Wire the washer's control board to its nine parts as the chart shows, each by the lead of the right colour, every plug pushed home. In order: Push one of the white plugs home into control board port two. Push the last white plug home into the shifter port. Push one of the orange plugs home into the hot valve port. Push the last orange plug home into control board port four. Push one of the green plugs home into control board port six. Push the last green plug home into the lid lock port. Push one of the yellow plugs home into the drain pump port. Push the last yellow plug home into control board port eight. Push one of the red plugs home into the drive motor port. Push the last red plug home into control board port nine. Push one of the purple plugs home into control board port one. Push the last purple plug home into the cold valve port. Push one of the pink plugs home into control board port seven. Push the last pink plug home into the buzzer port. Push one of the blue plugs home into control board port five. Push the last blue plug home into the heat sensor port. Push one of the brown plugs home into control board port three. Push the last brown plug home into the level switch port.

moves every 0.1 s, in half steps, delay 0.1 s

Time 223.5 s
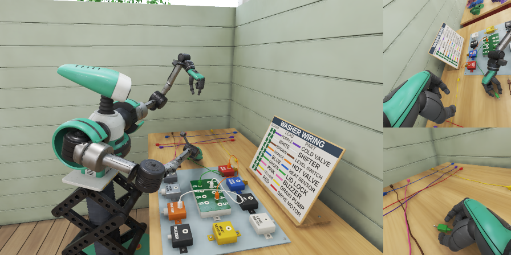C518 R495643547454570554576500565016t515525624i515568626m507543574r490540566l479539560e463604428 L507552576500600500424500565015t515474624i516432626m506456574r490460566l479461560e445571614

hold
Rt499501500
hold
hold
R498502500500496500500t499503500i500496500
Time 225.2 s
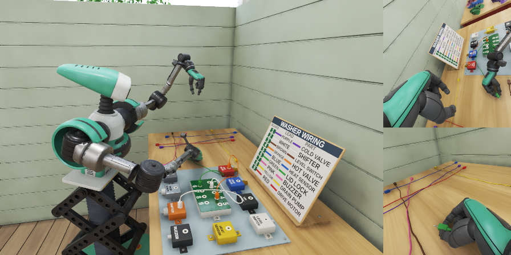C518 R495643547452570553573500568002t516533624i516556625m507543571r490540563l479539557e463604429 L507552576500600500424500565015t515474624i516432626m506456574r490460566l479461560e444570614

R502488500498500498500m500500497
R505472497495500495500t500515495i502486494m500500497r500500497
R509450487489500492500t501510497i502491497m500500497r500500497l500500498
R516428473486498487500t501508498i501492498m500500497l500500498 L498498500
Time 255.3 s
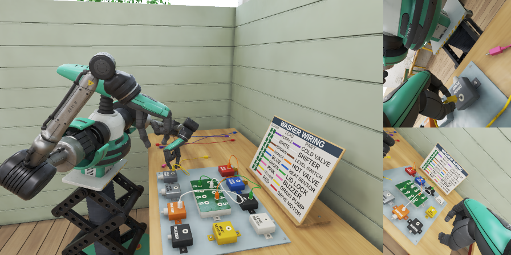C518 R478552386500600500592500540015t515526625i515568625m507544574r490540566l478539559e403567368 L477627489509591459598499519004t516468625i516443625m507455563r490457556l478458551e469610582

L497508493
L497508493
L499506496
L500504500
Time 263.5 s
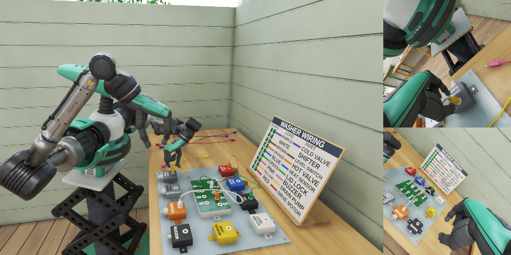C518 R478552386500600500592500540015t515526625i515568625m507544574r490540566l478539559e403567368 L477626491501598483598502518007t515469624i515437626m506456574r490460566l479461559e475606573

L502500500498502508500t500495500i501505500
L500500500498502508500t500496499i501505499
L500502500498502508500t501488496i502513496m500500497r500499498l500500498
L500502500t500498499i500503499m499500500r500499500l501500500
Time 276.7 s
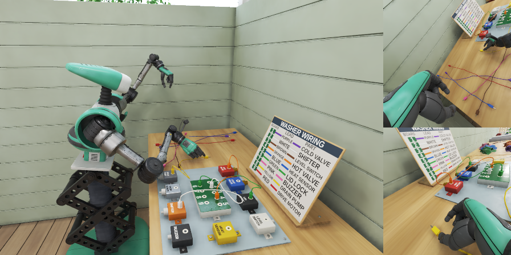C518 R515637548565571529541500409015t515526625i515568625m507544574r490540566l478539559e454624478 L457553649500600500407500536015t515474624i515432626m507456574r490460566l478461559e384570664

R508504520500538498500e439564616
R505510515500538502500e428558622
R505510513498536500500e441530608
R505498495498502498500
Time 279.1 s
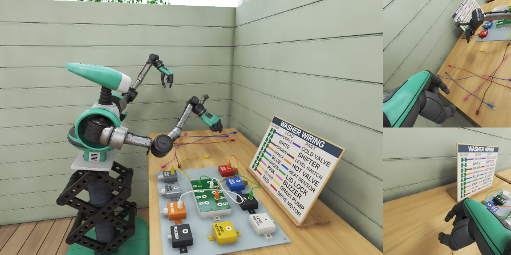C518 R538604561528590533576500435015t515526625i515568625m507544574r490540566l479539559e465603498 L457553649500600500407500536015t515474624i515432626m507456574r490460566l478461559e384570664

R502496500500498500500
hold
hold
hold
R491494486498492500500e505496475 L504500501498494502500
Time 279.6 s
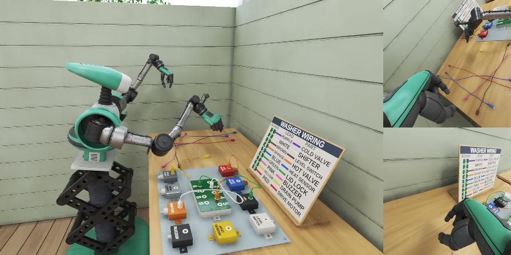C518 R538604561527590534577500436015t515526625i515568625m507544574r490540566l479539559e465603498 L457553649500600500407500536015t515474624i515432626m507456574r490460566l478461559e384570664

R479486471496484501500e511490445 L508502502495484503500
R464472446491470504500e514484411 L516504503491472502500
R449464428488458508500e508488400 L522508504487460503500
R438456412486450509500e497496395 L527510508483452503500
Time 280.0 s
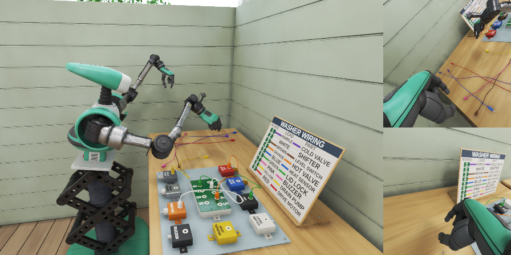C518 R531600552520592533588499452015t515526625i515568625m507544574r490540566l479539559e467601482 L460554650499600494402500519015t515474624i515432626m507456574r490460566l478461559e384570664

R431452406484446509500e490498400 L529510508481448502500
R429452406482442507500e485494403 L527512510480446500500
R429452406483442505500e479472392 L527512510480446496500
R429450406483442505500e471452382 L527510510483446494500
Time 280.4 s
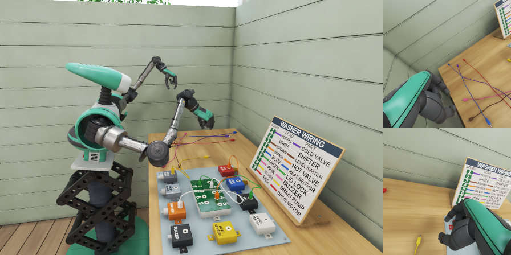C518 R517591533505596526599498488015t515526625i515568625m507544574r490540566l479539559e464599462 L466556651504598480402500482015t515474624i515432626m507456574r490460566l478461559e383571664

R428448404481442502500e461442382 L527510508483446494500
R430450404482442500500e452452394 L527512508483446492500
R432448402484446499500e449464412 L527514508484446491500
R443444399486452499500e450472426 L527516508484446489500
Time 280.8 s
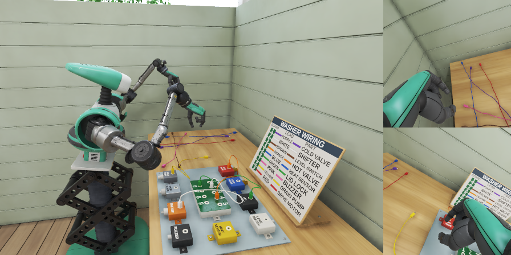C518 R503581513498599514596499526015t515526625i515568625m507544574r490540566l479539559e455589440 L472558653518594472415500447015t515474624i515432626m507456574r490460566l478461559e381572665

R455440393488458498500e443464429 L527522508484444489500
R468436385490464498500e443462437 L527538506486444487500
R477432381492468498500e447464448 L530552504489446485500
R482432380493472496500e453462460 L532570504489446483500
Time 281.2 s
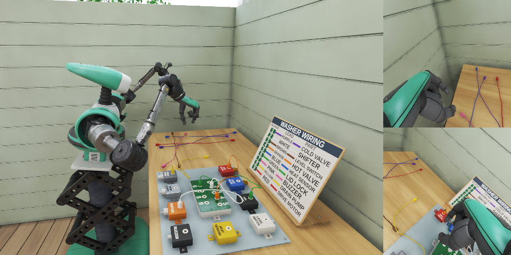C518 R496569490497600506586500551015t515526625i515568625m507544574r490540566l479539559e444583428 L478565654537589473441500419015t515474624i515432626m507456574r490460566l478461559e379574665

R483432382493474496500e458464467 L533580507490446482500
R484436389493476496500e468466477 L535586507491446482500
R484444399495478497500e477470485 L536586505495446483500
R489458422495482497500e484476491 L536584503498444481500
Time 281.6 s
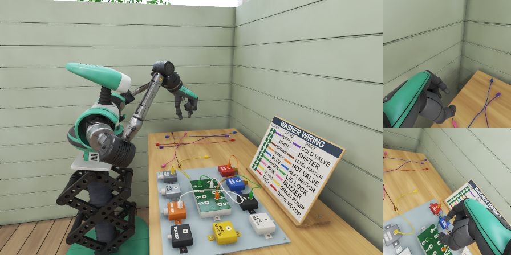C518 R493556468499600501576499565015t515526625i515568625m507544574r490540566l479539559e437576422 L486582656556582486475500403015t515474624i515432626m507456574r490460566l478461559e378577665

R492472447496488497500e484478491 L536584501498446481500
R497486475 L534582503500448482500
L532574503501454484500
R500500500 L524554501503464486500
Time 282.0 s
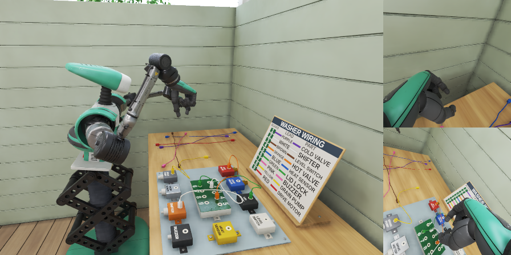C518 R492552461501600500573499569015t515526625i515568625m507544574r490540566l479539559e435573421 L494598657567574507510500401015t515474624i515432626m507456574r490460566l478461559e389581664

R500500500 L516536501502476490500
L506518499501488496500
hold
hold
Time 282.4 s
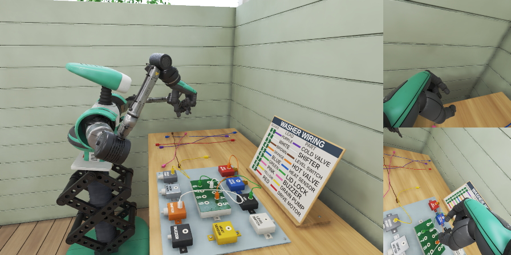C518 R492552461501600500573500569015t515526625i515568625m507544574r490540566l479539559e435573421 L496602657569571515521500402015t515474624i515432626m507456574r490460566l478461559e393584663

hold
hold
B500498499
B498493498
L500498500 B496486496
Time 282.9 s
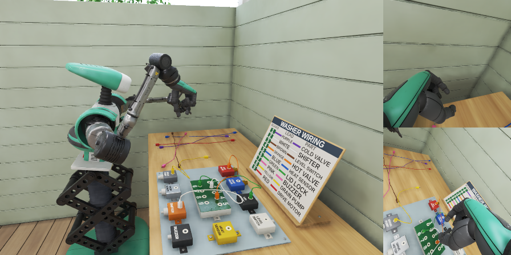C518 R492552460501600500573500568015t515526625i515568625m507544574r490540566l479539559e435573420 L496603657569571515521500402015t515474624i515432626m507456574r490460566l478461559e394584662

B494479494
B493472491
B491465490
B489459488
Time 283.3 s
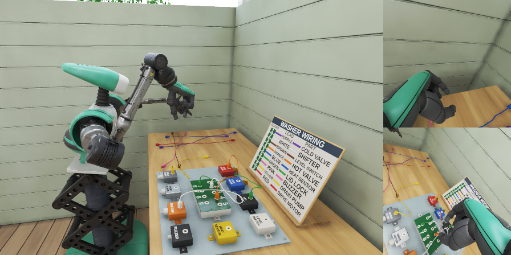C518 R490552446501600500574500567015t515526625i515568625m507544574r490540566l479539559e431573407 L498603643569571513519500402015t515474624i515432626m507456574r490460566l478461559e396584650

B487454486
B486450484
B485446484
B485444484
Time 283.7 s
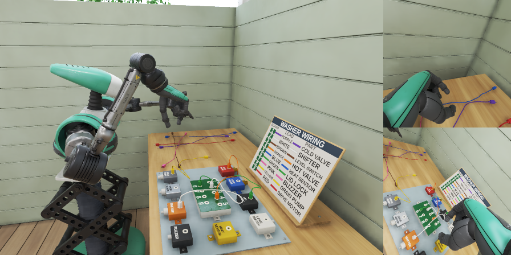C518 R484552421501600500577500564015t515526625i515568625m507544574r490540566l479539559e424573385 L501602617570571510515500401015t515474624i515432626m507456574r490460566l478461559e399584629

B484443483
B484443483
B484443483
B485445484
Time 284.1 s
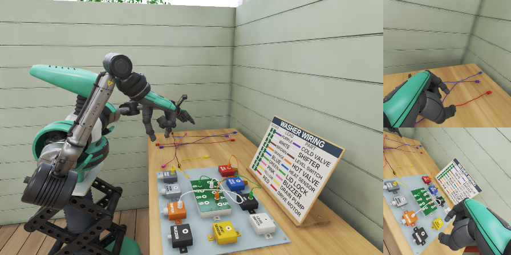C518 R477552391501600500580500560015t515526625i515568625m507544574r490540566l479539559e415573358 L503602586570571507510500401015t515474624i515432626m507456574r490460566l478461559e401584603

B486448484
B487453486
B489458487
B490464489
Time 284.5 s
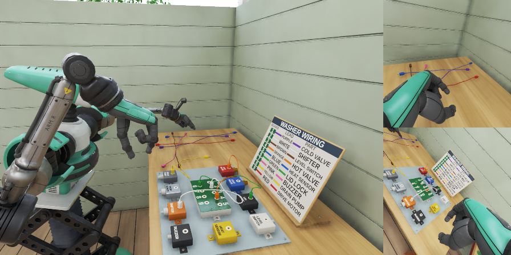C518 R469553367501600500582499557015t515526625i515568625m507544574r490540566l479539559e407573337 L503602561570571505506501400015t515474624i515432626m507456574r490460566l478461559e402584582

B492470491
B494477493
B496484495
B498491498
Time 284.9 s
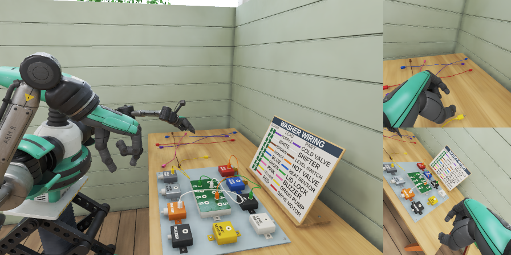C518 R465553354501600500584499555015t515526625i515568625m507544574r490540566l479539559e402573326 L503602547570571503504501400015t515474624i515432626m507456574r490460566l478461559e403584571

hold
hold
hold
hold
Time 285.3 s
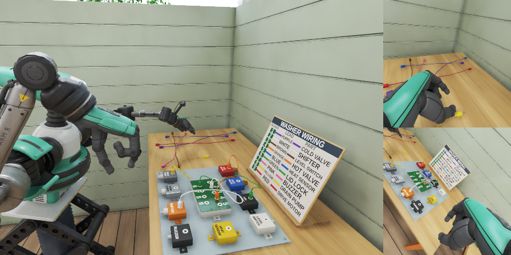C518 R465552354501600500584500555015t515526625i515568625m507544574r490540566l479539559e402573325 L503603547570571503504500400015t515474624i515432626m507456574r490460566l478461559e403584570

hold
L498514500
L500532500
L500562502
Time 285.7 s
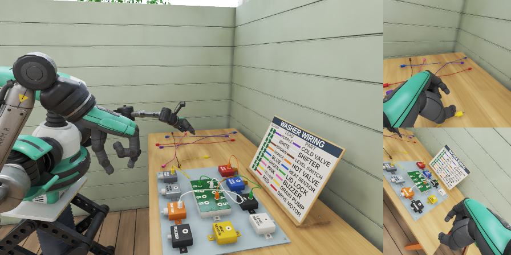C518 R465552354501600500584500555015t515526625i515568625m507544574r490540566l479539559e402573325 L503605547570571503504500400015t515474624i515432626m507456574r490460566l478461559e402584570

L502582500
L506598501
L512598500
L518586500
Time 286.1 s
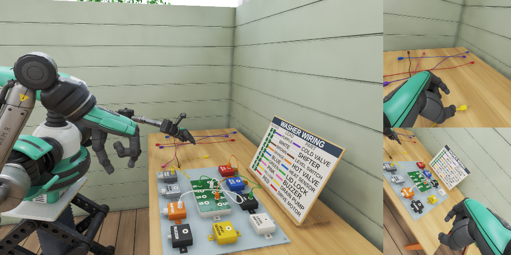C518 R465552354501600500584500555015t515526625i515568625m507544574r490540566l479539559e402573325 L504624547570571503504500400015t515474624i515432626m507456574r490460566l478461559e402589570

L522566501e517516489
L520544500
L514526501
L506512499
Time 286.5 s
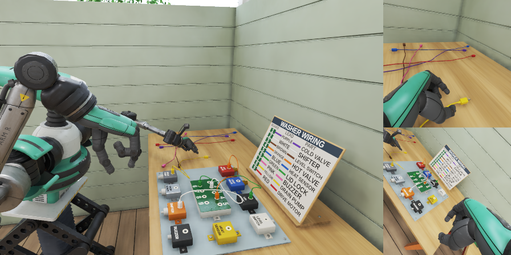C518 R465552354501600500584500555015t515526625i515568625m507544574r490540566l479539559e401573325 L508634547570571503504500400015t515474624i515432626m507456574r490460566l478461559e405592568

L502504500
hold
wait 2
L506502501
L516506501500502498500
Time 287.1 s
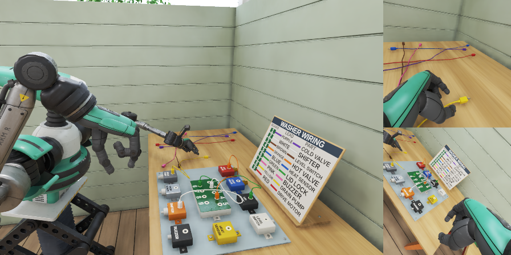C518 R465552354501600500584500555015t515526625i515568625m507544574r490540566l479539559e401573325 L509635547570571503504500400015t515474624i515432626m507456574r490460566l478461559e406593567

L530512502
L540518504500502500500
L542522505500502500500
L536524505
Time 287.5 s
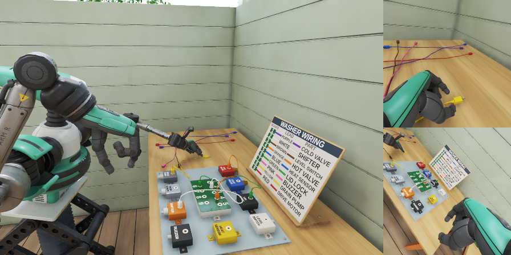C518 R465552354501600500584500555015t515526625i515568625m507544574r490540566l479539559e401573325 L516638548571571502502500400015t515474624i515432626m507456574r490460566l478461559e410595564

L526522503500502500500
L514520501
L506516501
L502510498
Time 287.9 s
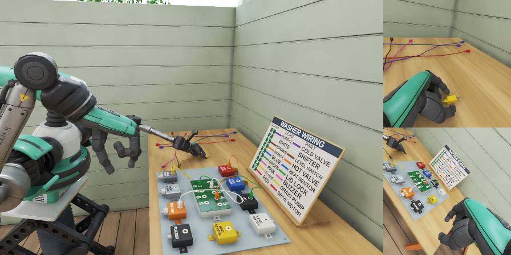C518 R465552354501600500584500555015t515526625i515568625m507544574r490540566l479539559e401573325 L520643548571571501501500400015t515474624i515432626m507456574r490460566l478461559e412597562

L502504500
hold
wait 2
L500504500
L500506500
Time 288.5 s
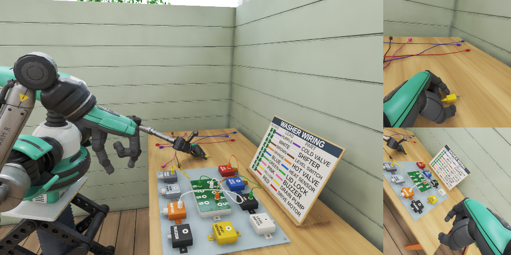C518 R465552354501600500584500555015t515526625i515568625m507544574r490540566l479539559e401573325 L520643548571571501501500400015t516474624i515432626m507456574r490460566l478461559e413597562

hold
Lt498500501
Li499500500
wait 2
L502506500502498500500t499494500i500506500
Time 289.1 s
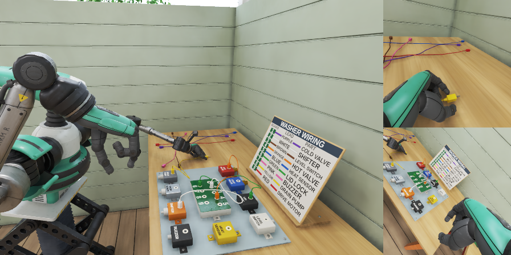C518 R465552354501600500584499555015t515526625i515568625m507544574r490540566l479539559e401573325 L520643548571570501501500400015t516474625i515432626m507456574r490460566l478461559e413597562

L502504500
L502504500502496500500t498493499i500506500
Lt498493499i500507500
L502504500500498500500t498493499i500506500
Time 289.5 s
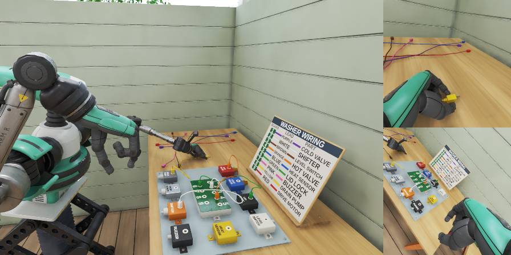C518 R465552354501600500584500555015t515526625i515568625m507544574r490540566l479539559e401573325 L520643548571570503503501400006t516468625i515437626m507456574r490460566l478461559e413598561

Li501507500
Lt499499500i501504499
Lt500493497i502510496m500500499r500500499
Lt500486495i502516494m500500497r500500497l501500497
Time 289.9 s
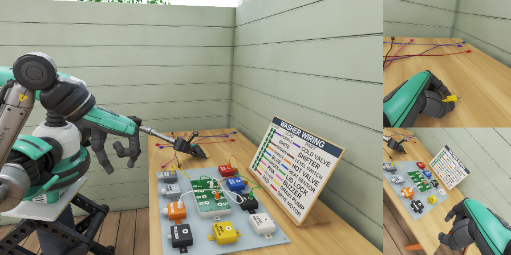C518 R465552354501600500584500555015t515526625i515568625m507544574r490540566l479539559e401573325 L520643548571570503504501400002t516466625i516441626m507456574r490460566l478461559e413598561

Lt501483494i503519493
L500502500t500483494i503517494m500500497r500500497
L500498500m500500497r500500497l501499498
L500490500500500502500m500500497l501499498
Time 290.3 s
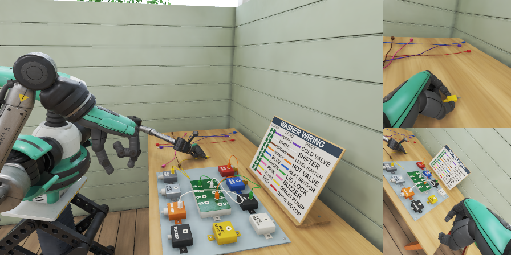C518 R465552354501600500584500555015t515526625i515568625m507544574r490540566l479539559e401573325 L521643548571570503504501400001t516465624i516442626m507456570r490460562l479460556e413598561

L501474494499504506500t500486495i502514494m500500497r500500497l500500498e504482503
L501452486500508512500t500491497i501509497m500500497r500500497l500500498
L500432471500518518500t500492498i501508498m500500497l500500498
L498418453501528527500m500500497r500499498l500499498
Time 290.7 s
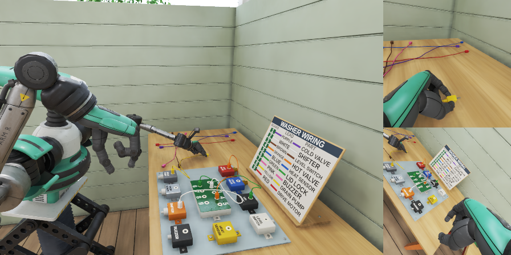C518 R465552354501600500584500555015t515526625i515568625m507544574r490540566l479539559e401573325 L520635545566576499498501400002t516466624i516441626m507456566r490460559l479460553e414594562

L497410436502536531500t501492498m500500497
L500404422506542532500i501509497m500499498r500499499l500499499
L499406414508544532500t502489497i502511496r500499499l500499499e535458479
L500408410510544533500t501491497i501509497m500499499e543454470
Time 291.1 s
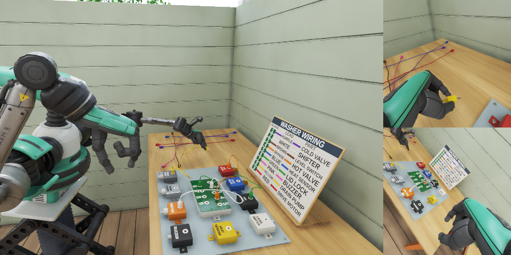C518 R465552354501600500584500555015t515526625i515568625m507544574r490540566l479539559e401573325 L519617530546588487470501405002t516466624i516442626m507455564r490459558l478459552e419587560

L499418406512544531500r499499499e547456461
L496434399514546529500i501508497r499499499
L496454391519546528500
L496478383521544529500
